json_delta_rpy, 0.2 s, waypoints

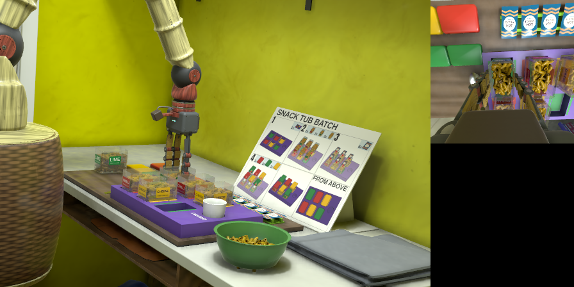R 564 27 862, 0 0 -100, 1 -100 0, 52. Base. Camera -464 -1613 1314, 56 81 -18, 83 -56 9

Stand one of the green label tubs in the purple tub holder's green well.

{"arm": {"position": {"x": 0.3, "y": 0.0, "z": -0.6}, "grip": 0.52}}
